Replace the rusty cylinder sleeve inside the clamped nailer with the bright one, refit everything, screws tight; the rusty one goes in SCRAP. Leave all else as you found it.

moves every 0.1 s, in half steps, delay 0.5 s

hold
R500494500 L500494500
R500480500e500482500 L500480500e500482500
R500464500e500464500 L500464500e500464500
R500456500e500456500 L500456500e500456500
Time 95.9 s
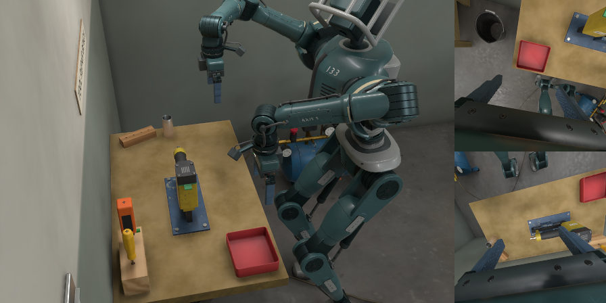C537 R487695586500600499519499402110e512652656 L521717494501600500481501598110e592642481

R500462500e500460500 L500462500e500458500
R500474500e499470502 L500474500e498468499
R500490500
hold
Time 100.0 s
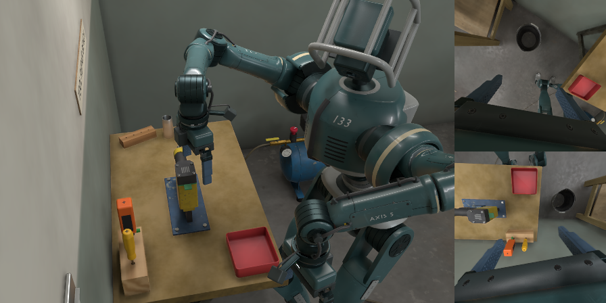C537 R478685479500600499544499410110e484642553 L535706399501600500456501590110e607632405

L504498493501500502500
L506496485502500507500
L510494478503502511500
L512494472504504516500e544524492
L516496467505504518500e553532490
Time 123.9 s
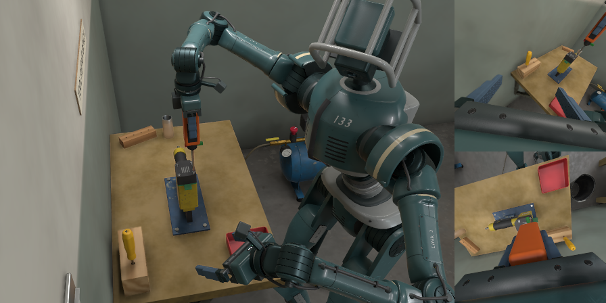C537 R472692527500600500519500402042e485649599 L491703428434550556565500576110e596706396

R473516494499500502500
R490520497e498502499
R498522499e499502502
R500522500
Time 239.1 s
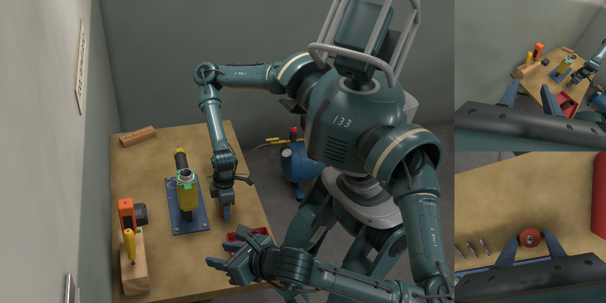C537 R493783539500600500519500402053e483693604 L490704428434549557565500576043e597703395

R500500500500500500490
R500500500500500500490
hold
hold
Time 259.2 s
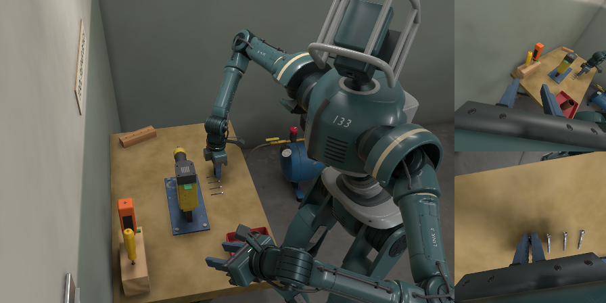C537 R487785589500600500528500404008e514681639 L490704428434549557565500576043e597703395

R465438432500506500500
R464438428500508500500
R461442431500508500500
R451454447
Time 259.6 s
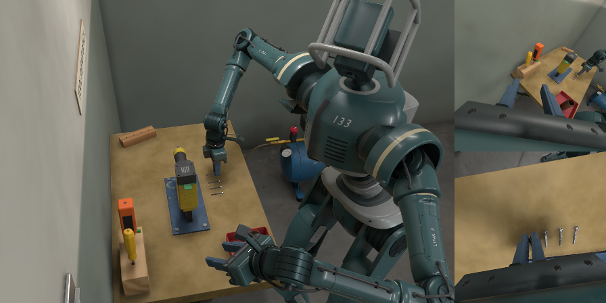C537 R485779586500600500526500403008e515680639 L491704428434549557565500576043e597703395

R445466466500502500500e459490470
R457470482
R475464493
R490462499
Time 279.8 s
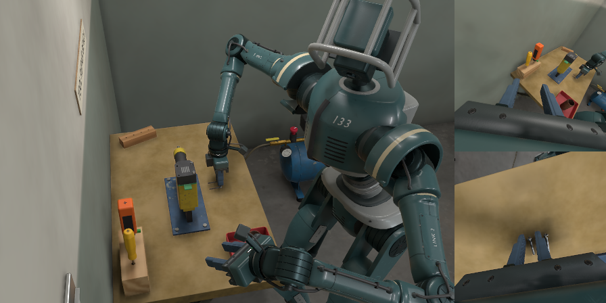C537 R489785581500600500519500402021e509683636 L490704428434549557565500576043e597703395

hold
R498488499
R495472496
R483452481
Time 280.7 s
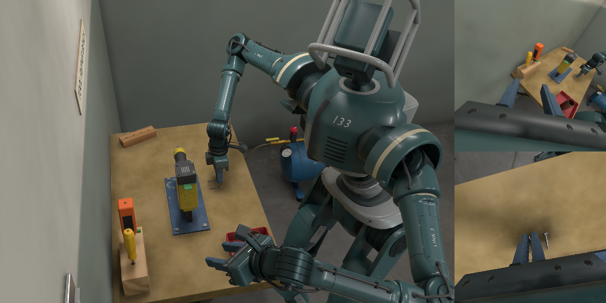C537 R488781580500600500519500402008e510682637 L490704428434549557566500576043e597703395

R447460473
R460466487
R478462496
R492458500
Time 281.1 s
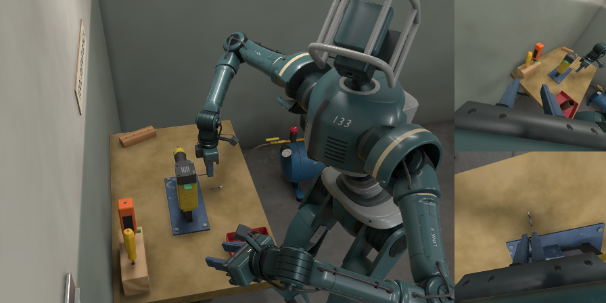C537 R478765570500600500519500402008e504680632 L490704428434549557565500576043e597703395

R494458500
R490456497
R487458496
R481462495
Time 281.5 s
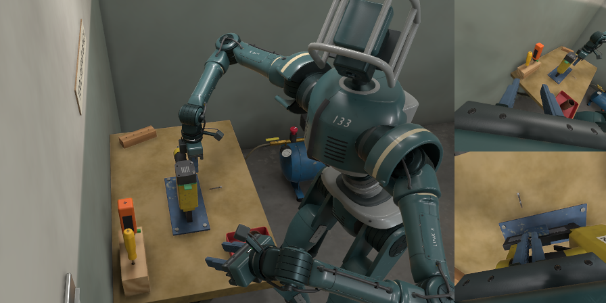C537 R467756565500600500519500402008e500679629 L490704428434549557565500576043e597703395

R483464495
R490462497
R497450497
R499436489
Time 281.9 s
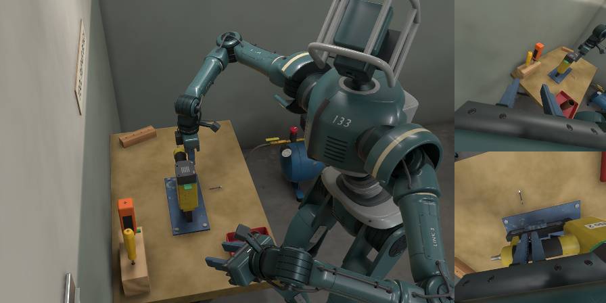C537 R466748565501600500519500402008e500678630 L491704428434549557566500576043e597703395

R498430468
R495428445e460470458
R491430427e448462440
R491436414e445468430
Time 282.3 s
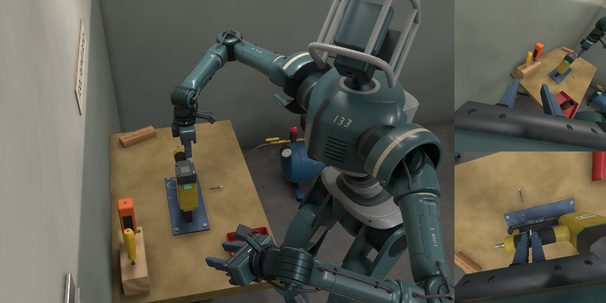C537 R464739564500600500519500402008e500676630 L490704428434549557565500576043e597703395

R489452406e444468418
R490470402e449474415
R491492406500500500500e458482420
R493510421
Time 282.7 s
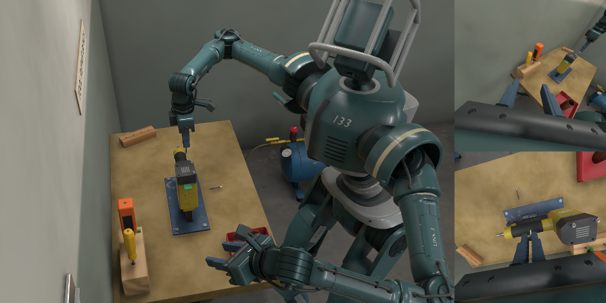C537 R463723555500600500519500402008e493671622 L490704428434549557565500576043e597703395

R495518451
R496520478
R498514493
hold
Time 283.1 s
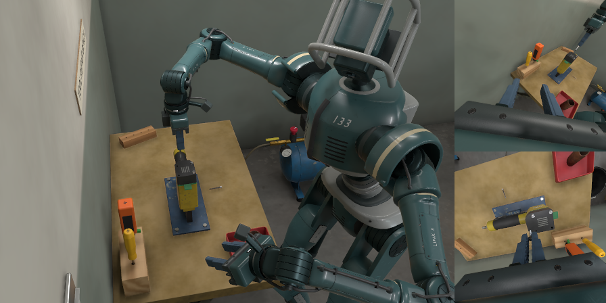C537 R461714535500600500519500402008e482665604 L490704428434549557565500576043e597703395

hold
hold
hold
hold
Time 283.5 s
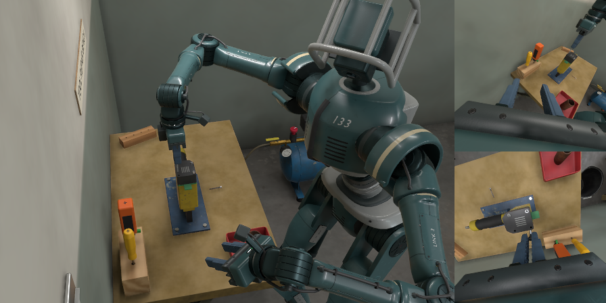C537 R460718525500600500519500402008e479666598 L490704428434549557565500576043e597703395

hold
R502504501501500498500
R504508501501500496500
R504508501
hold
R500504500
R500508500
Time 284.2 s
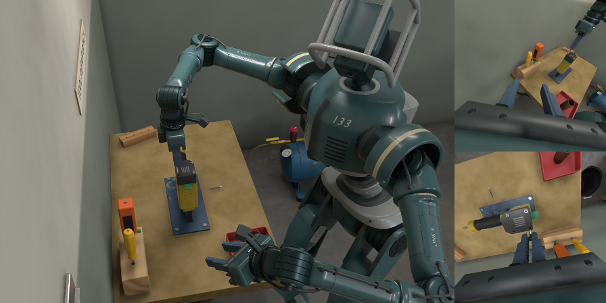C537 R460718525500600500519500402008e479666598 L490704428434549557565500576043e597703395

R500510500
R500508500
R500504500
hold
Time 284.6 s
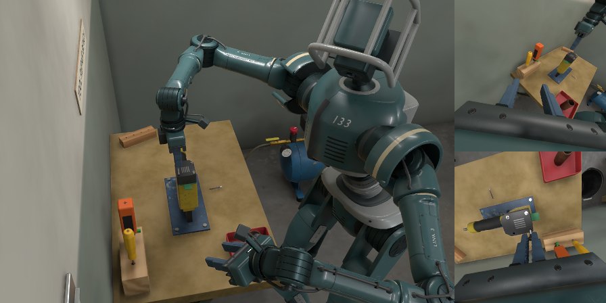C537 R461719525502600500519500402008e479666598 L490704428434549557565500576043e597703395

hold
R500510500
R500522500
R500532500
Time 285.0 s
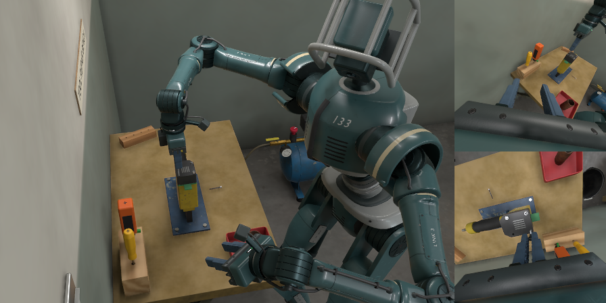C537 R461721525502600501519500402008e479667598 L490704428434549557565500576043e597703395

R500534500
R500526500
R500516500
R500510500
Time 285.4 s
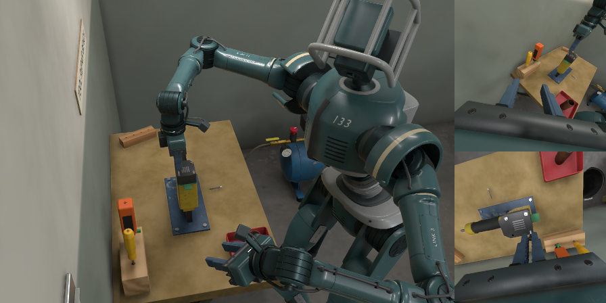C537 R461723525502600501519500402008e479668598 L490704428434549557565500576043e597703395

hold
hold
R500504500500500500513
hold
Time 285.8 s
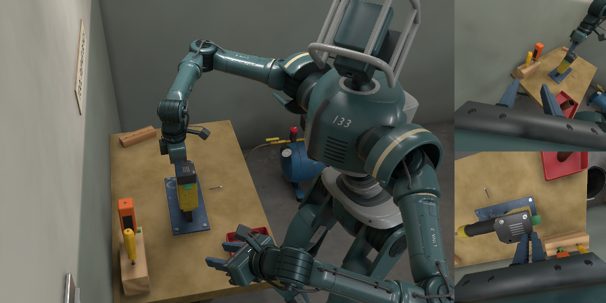C537 R461729525502600501519500402008e479670598 L490704428434549557565500576043e597703395

hold
R499500502
hold
hold
hold
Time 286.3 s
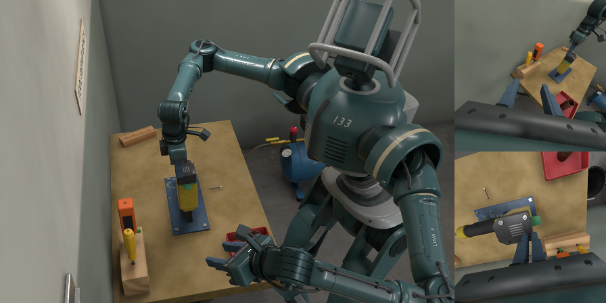C537 R461730525502600500519500402015e479670598 L490704428434549557565500576043e597703395

R500488500
R501478502
R509476513
R519482530
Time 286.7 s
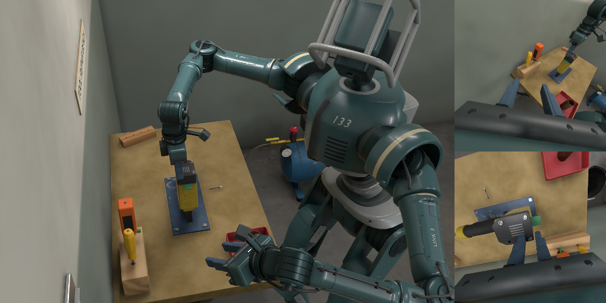C537 R461730525502600500519500402020e479670598 L490704428434549557565500576043e597703395

R531490552
R544500573500500500508
R550516582
R550532582500500500500
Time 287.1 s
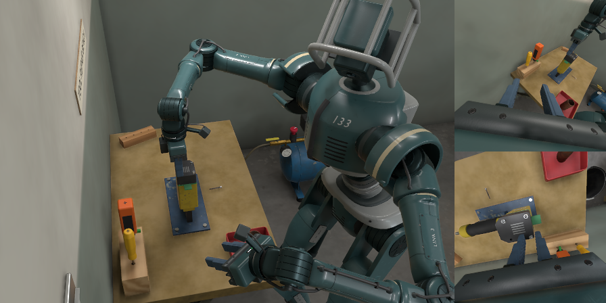C537 R462726527502600500519500402021e479669599 L490704428434549557565500576043e597703395

R545556571500500500500
R536574558
R531586552
R530588548500500500500
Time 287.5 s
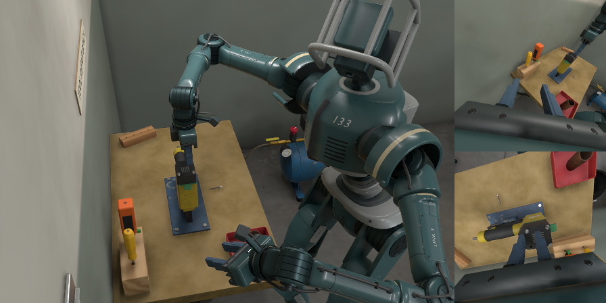C537 R470726541501600500519500402021e487671614 L490704428434549557566500576043e597703395

R530588548
R528588547
R529590545
R529588545
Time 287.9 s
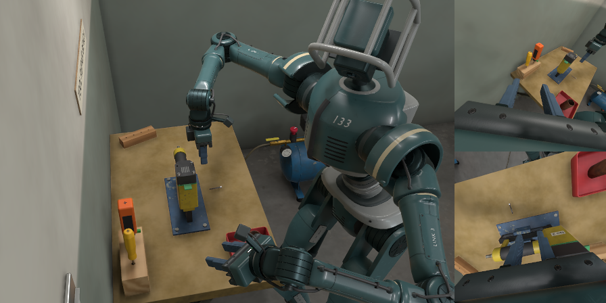C537 R479741555501600500519500402029e497677627 L490704428434549557566500576043e597703395

R525580542499500502500
R521570537
R514552523
R506534510
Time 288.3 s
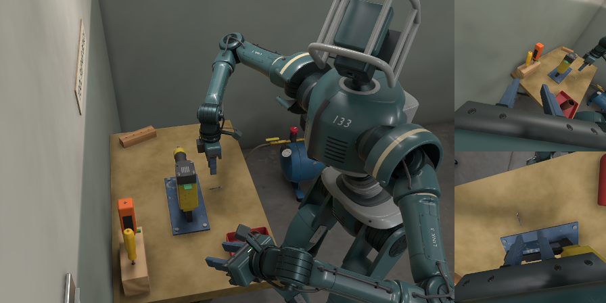C537 R485761565501600500519500402029e505681633 L490704428434549557566500576043e597703395

R501516502
hold
hold
hold
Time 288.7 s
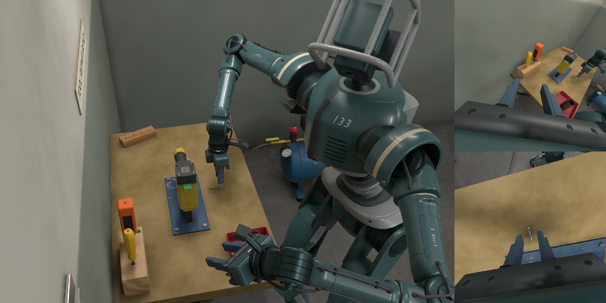C537 R490777573500600500519500402029e507683635 L490704428434549557566500576043e597703395

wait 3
R500506500500500500492e491496495
R500514500
R500522500
R502528501
R502524501
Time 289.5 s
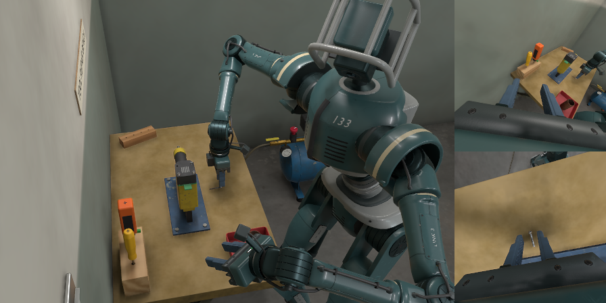C537 R490779573500600500519500402029e507684634 L490704428434549557565500576043e597703395

R500516500
hold
hold
R500500500500500500480
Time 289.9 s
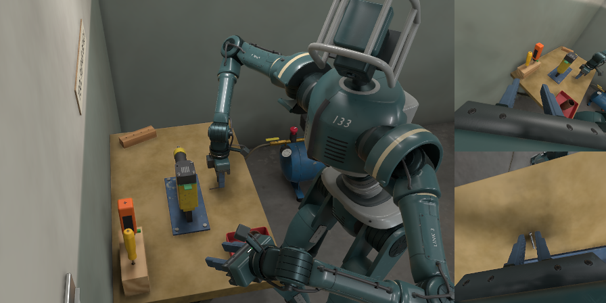C537 R490782573500600500519500402021e504684632 L490704428434549557565500576043e597703395

hold
hold
hold
hold
